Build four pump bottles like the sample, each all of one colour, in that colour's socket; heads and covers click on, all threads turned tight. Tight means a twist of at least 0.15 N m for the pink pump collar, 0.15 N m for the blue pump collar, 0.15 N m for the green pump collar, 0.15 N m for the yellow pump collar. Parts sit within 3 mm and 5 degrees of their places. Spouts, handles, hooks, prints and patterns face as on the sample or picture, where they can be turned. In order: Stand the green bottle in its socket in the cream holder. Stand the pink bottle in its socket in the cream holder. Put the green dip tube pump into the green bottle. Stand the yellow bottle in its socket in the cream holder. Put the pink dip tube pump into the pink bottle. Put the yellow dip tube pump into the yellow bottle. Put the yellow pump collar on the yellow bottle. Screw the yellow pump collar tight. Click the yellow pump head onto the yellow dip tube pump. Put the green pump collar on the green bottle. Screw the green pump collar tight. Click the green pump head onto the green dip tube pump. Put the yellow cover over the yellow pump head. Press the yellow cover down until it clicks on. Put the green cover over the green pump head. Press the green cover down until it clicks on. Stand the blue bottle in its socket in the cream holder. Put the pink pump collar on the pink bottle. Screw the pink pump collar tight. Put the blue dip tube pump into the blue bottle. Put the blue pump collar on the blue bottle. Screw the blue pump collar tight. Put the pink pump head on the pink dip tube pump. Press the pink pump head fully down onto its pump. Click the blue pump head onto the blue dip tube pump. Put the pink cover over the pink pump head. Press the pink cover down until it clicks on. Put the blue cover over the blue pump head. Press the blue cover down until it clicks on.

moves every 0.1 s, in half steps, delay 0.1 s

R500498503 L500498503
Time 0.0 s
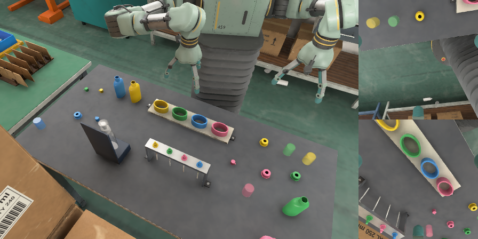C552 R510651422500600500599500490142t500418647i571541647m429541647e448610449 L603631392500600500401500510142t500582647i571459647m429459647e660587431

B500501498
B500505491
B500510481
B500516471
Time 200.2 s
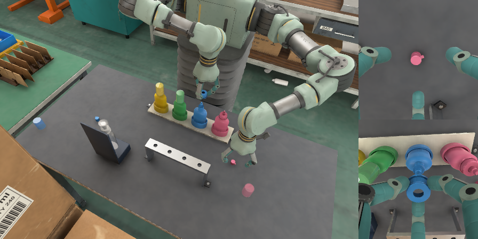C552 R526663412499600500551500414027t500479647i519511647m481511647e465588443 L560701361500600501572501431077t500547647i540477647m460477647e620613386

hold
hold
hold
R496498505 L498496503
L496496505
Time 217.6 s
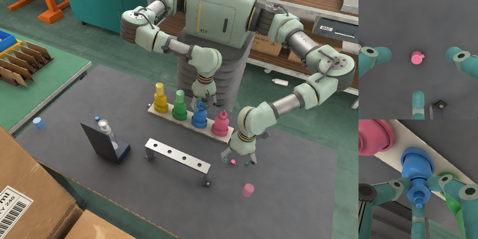C552 R526682411499600500410499544024t500481646i518510646m482511646e463608438 L560701361500600501572501431077t500547647i540477647m460477647e620613386

R499498504500648500500
R499498504499648502500
R499498504499648502500
R499498504499648502500
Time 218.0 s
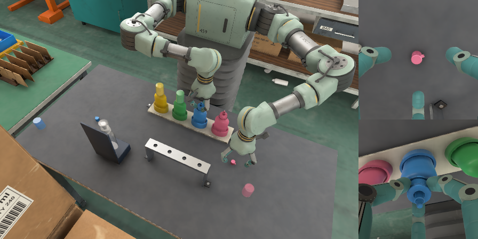C552 R526682411500600501477499597024t500481646i518510646m482511646e462615438 L560701361500600501572501431077t500547647i540477647m460477647e620613386

R500498503500648500500
R500498503500648500500
R500498503500648500500e502552501
R499498504499646502500
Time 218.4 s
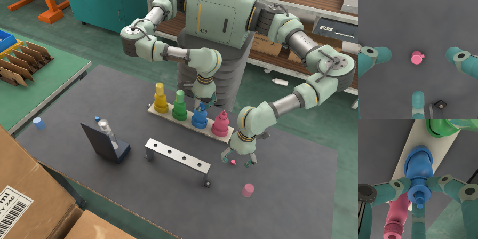C552 R526682411500600501561500579024t500481646i518510646m482511646e462622438 L560701361500600501572501431077t500547647i540477647m460477647e620613386

R499498504499628502500
R499498504499604502500
R499498504500566500500i477494488m516484489
Ri476497489m514481489
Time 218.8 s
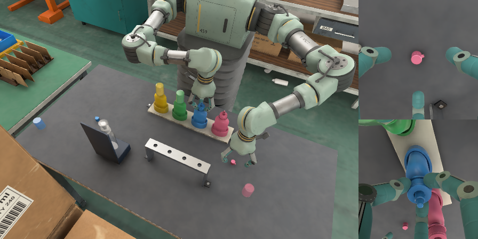C552 R526682411499600500598501519024t500482646i521504646m485516646e462629439 L560701361500600501572501431077t500547647i540477647m460477647e620613386

Ri475500489m513480490
Ri474501489m512479490
Rm512478489
R500498503498508499500i473502488m512477489
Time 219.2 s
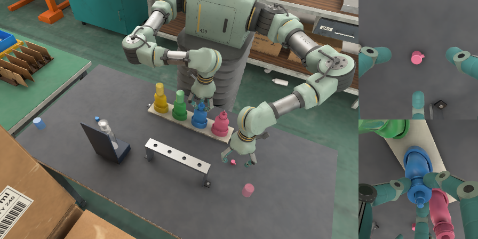C552 R526682411500600501599500511024t500482646i520504646m485516645e462630439 L560701361500600501572501431077t500547647i540477647m460477647e620613386

R500498503498544499500
R500498503500578500500
R498498503500574500500i473503488m512478489
hold
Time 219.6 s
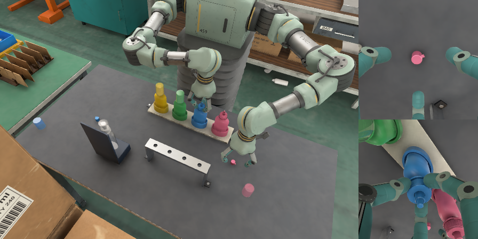C552 R526682411500600501599500484024t500481646i520505646m484515646e462632439 L560701361500600501572501431077t500547647i540477647m460477647e620613386

R499498502t501515493i473504489m511475489
Rt501515493i475504489m512473488
hold
Rt501511495i482500492m512481491 L499498502498498499500
Rt500504498i494500498m504494498 L498498503498490499500
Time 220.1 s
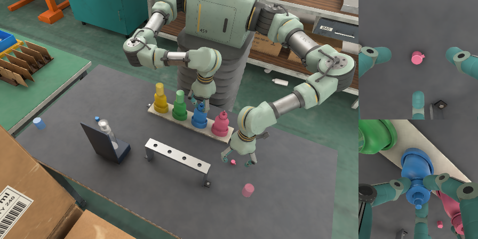C552 R526682412500600500596500473024t500481646i518506646m483516646e463634439 L560701361500600501572501431077t500547647i540477647m460477647e620613386

R497500500t500499500i501500500m499500500 L498496503500480500500
Rt500498500i502501500m498501500 L496496505500460500500
R500498503t500497500i503503500m496501500 L496496502500440500500
R500494503t500496500i503503500m496501500 L495496504500420500500e494506498
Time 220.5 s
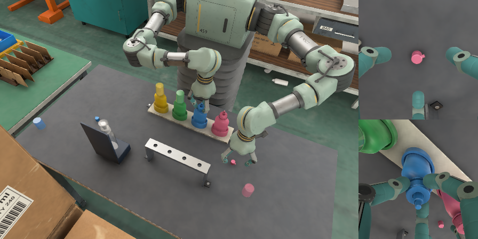C552 R526683411500600500596500473027t500479646i519505646m483517646e462634439 L559701361500600501579500439077t500547647i540477647m460477647e619613386

R499490504t500488500i510509501m488503500 L495496504500410500500
R498480503t500481500i516513501m482506500 L494496505500414500500
R499468504t500480500i517514500m482506500 L495496504498426499500
R498444503i512509500 L495496504500448500500
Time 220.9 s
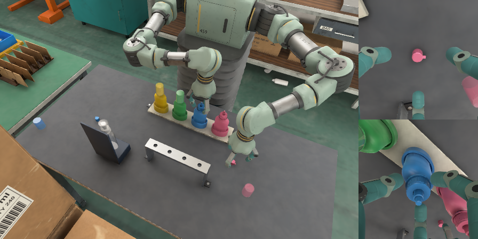C552 R526682411500600500596500472051t500466647i529514647m471520646e462633439 L559701361500600501599500484077t500547647i540477647m460477647e619614386

R493422503500496500500i506505500 L498498503500466500500
R475406497500492500500m498500500 L498498503500482500500
R453406493500490500500t500499500
R422426488500488500500
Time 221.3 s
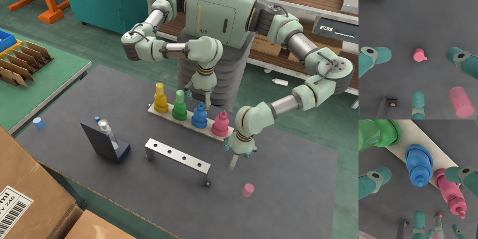C552 R525670411500600500597500474076t500454646i540523647m460524646e462624438 L558701362500600501600500510077t500547647i540477647m460477647e619616385

R396452484500486500500
R374486480500482500500
R360512478500480500500
R355532479500478500500 L500496503
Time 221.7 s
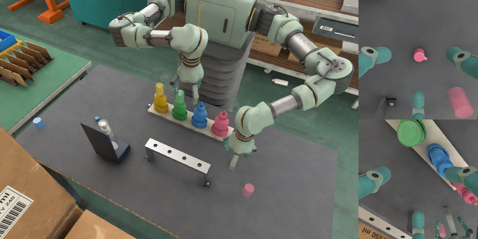C552 R509661408500600500598500482077t500453646i540523647m460523646e450615444 L558701362500600501599500510077t500547647i540477647m460477647e619616385

R353542482500476500500e422524560
R353546487499476502500e429524560
R354550493499474502500
R356550501499474502500
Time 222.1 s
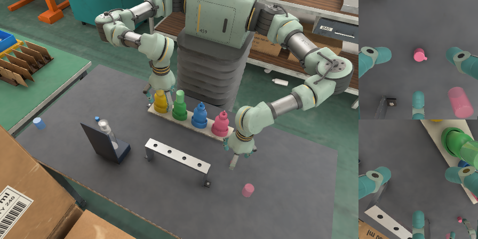C552 R484667404500600501600500496077t500453646i540523647m460523646e436618455 L558701362500600501599500510077t500547647i540477647m460477647e619615385

R355550509500474500500
R355548516500476500500
R355548523499476502500
R357548530499476502500
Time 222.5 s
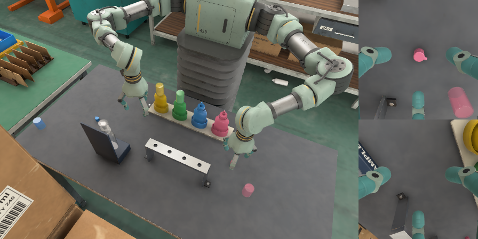C552 R458677405500600501599500512077t500453646i540523647m460523646e425621467 L558701362500600501599500510077t500547647i540477647m460477647e620616386

R360548537499476502500
R362548541500478500500
R362550543500478500500
R369550544500480500500
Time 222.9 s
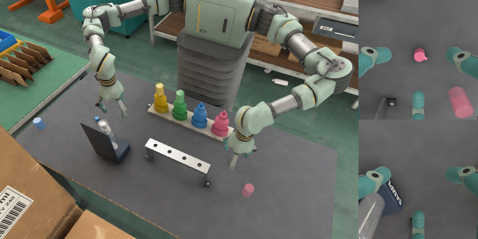C552 R434685410500600500597500526077t500453646i540523647m460523646e418624479 L558701362500600501599500510077t500547647i540477647m460477647e619616386

R382550540499484502500
R402548533499488502500
R424544526499490502500
R453536518
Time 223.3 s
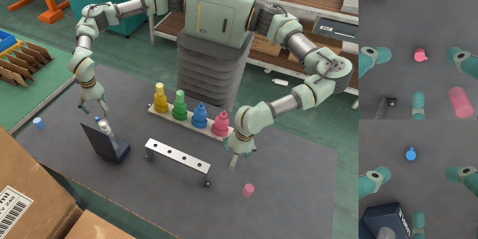C552 R412694417500600500594500535077t500453646i540523647m460523646e414627487 L558701362500600501599500510077t500547647i540477647m460477647e619616386

R475524511499496502500
R491514506
hold
hold
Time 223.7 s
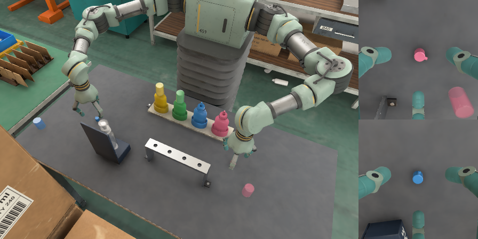C552 R406700419500600500592500539077t500453646i540523647m460523646e413630489 L558701362500600501599500510077t500547647i540477647m460477647e619616385

hold
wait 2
R504496501 L502498501
hold
hold
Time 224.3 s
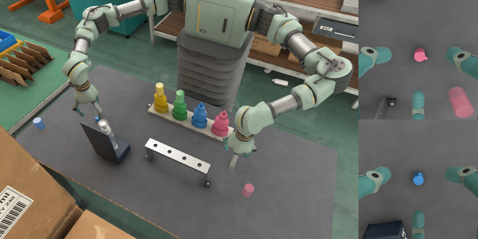C552 R406700419500600500592500539077t500453646i540523647m460523646e413630489 L558701362500600501599500510077t500547647i540477647m460477647e619616386

hold
L503510502t500496500i496502500m504502500
L504524501t500488500i489506500m510506500
L504540501t500488500m510506500
L504548501t500487500i489506500m510506500
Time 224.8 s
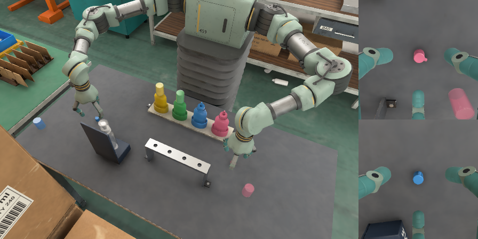C552 R406700419500600500592500539077t500453646i540523647m460523646e414630489 L558703362500600501599500510068t500542647i536479647m463479647e619617385

L503544502t500487500i489506500m511506500
L503534502t500487500i489506500m510506500
L502520501t500487500i489507500m511506500
Lt500488500i489507500m511506500
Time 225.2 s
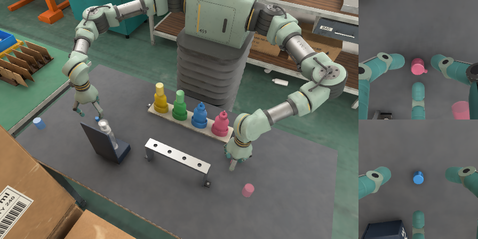C552 R406700419500600500592500539077t500453646i540523647m460523646e414630489 L559710361500600501599500510037t500525647i523487647m476486647e618621385

L499502502t500494500i494503500m509505500
L500500503t500496499i495503499
Lt500495498i494503497m505503498
L500496503t500489495i486508492m511507493
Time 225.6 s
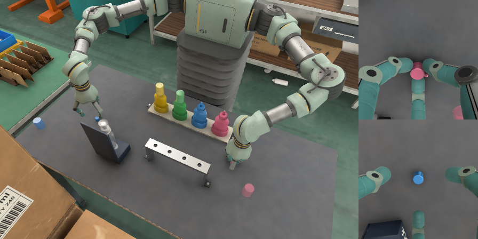C552 R406700419500600500592500539077t500453646i540523647m460523646e414630489 L558712361500600500599500510015t500515647i514492647m486492647e618622385

L500484503500504500500t500485492i481511488m518510488
L500468503499510502500t500491495i488507493m511506493
L501444506499534502500t500491496i489507494m510505494
L500424510500560500500i488508493m511506493
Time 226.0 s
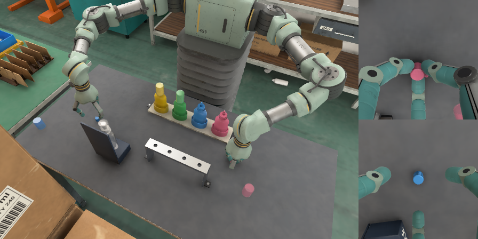C552 R406700419500600500592500539077t500453646i540523647m460523646e414630489 L558710362500600500600500508012t500513646i513493646m487493646e618621385

L499408519500590500500t500489495i486509492m513508493e502432504
L494402528500610500500m514508492
L492406541500622500500t500488494i485509491
L487416552500628500500t500486493i483510490m516509491
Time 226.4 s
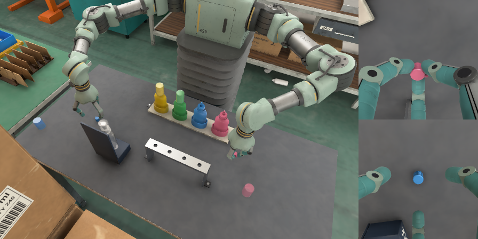C552 R406700419500600500592500539077t500453646i540523647m460523646e414630489 L558696364499600500593501463012t500513646i513493646m487493646e620611386

L487426559500628500500t500485492i481511488m517510489
L484432563500628500500m518510489
L485436565498628499500
L483436567500628500500e487446511
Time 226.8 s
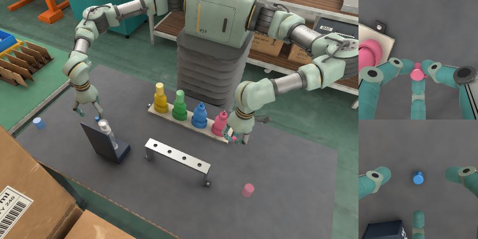C552 R406700419500600500592500539077t500453646i540523647m460523646e414630489 L555683373499600500542500409012t500512646i512492646m487493646e621601388

L483436567500628500500e483444513
L482434569500628500500
L483434571500622500500
L484436570500612500500
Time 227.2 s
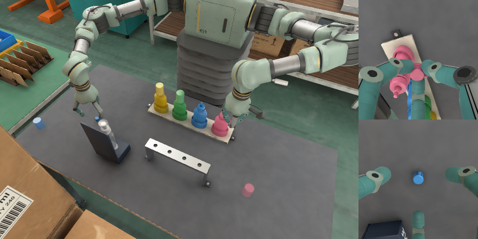C552 R406700419500600500592500539077t500453646i540523647m460523646e414630489 L552672384499600500467500406012t500512646i512492646m487493646e620591390

L485446565500596500500
L487460559500578500500i482512489m517509490
L490482545500554500500t500488494i485510491m515508492
L493500530500534500500t500490495i488508493m512506494
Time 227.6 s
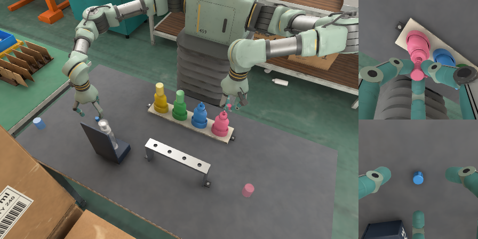C552 R406700419500600500592500539077t500453646i540523647m460523646e414630489 L549662396499600500419499442012t500512646i512492646m487493646e617584393

L498508516500518500500
hold
L503500502
hold
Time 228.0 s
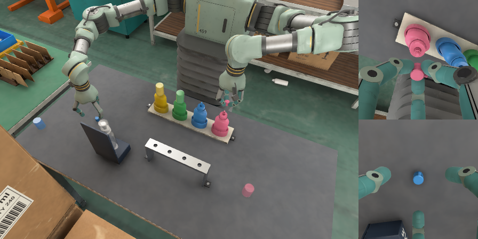C552 R406700419500600500592500539077t500453646i540523647m460523646e414630489 L548663400500600500410500456012t500513646i512492646m487492646e616584392

hold
L502510501502504501500
L500522503500508500500
L500542503500518500500
